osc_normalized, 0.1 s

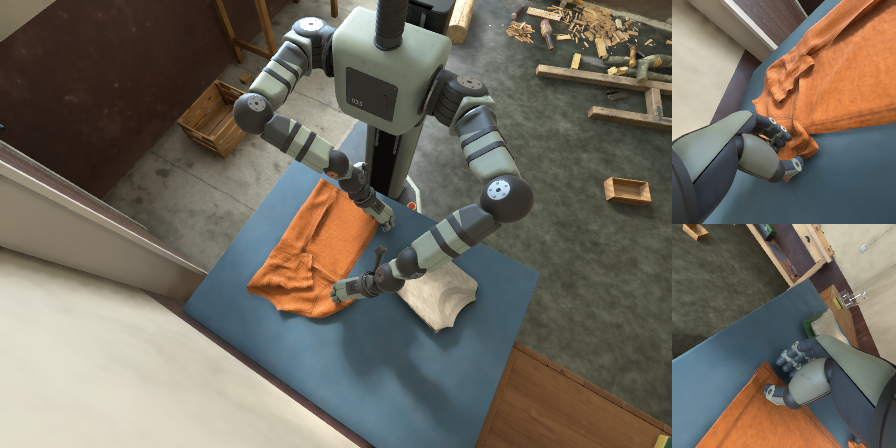R 315 153 842, 1 -1 -100, 1 100 -1, 29, tips 12 19 103, 18 60 105, 4 62 105, -11 60 102. L 558 176 844, 2 -3 -100, -61 79 -3, 26, tips 13 -23 103, 18 -61 105, 3 -62 105, -11 -61 102. Base. Camera 690 268 1748, -30 -23 -93, -51 86 -5

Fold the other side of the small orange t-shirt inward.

[0.000, 0.000, 0.000, 0.000, 0.000, 0.000, 0.99, 0.003, 0.019, -0.010, 0.000, -0.015, -0.003, 0.000, -0.012, -0.003, 0.000, -0.012, 0.000, 0.001, -0.004, 0.004, 0.000, 0.000, 0.000, 1.00, 0.004, -0.026, -0.018, -0.001, 0.027, -0.014, 0.000, 0.027, -0.002, 0.000, 0.024, 0.000, 0.000, 0.000, 0.000]
